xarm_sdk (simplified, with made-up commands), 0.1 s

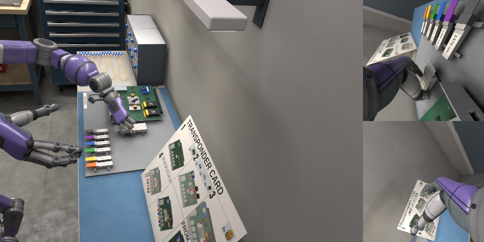R 422 -356 414, 86 43 -27, 35 -89 -30, 96, tips 15 -12 123, 21 106 124, 4 106 125, -13 107 122. L 625 82 33, 64 0 -77, 0 100 0, 22, tips 15 -21 124, 15 -72 125, 7 -44 70, -10 -40 61. Base. Camera 487 -845 815, 28 74 -61, 96 -27 11
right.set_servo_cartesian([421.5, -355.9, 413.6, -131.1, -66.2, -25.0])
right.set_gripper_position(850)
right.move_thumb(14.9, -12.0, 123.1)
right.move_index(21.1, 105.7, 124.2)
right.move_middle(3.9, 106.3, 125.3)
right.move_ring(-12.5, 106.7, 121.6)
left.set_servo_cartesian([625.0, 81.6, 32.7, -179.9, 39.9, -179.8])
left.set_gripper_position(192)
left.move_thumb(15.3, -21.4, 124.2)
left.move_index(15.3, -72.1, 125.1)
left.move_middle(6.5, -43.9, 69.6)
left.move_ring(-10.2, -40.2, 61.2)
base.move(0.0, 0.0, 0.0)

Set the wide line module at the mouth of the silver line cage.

right.set_servo_cartesian([421.3, -355.9, 413.7, -131.1, -66.2, -25.0])
left.set_servo_cartesian([620.2, 92.0, 67.6, -179.8, 39.9, -179.7])
left.set_gripper_position(60)
left.move_thumb(16.4, -40.8, 120.0)
left.move_index(17.6, -53.0, 120.7)
left.move_middle(6.5, -43.9, 66.6)
left.move_ring(-10.2, -41.2, 58.3)
base.move(0.0, -0.1, 0.0)
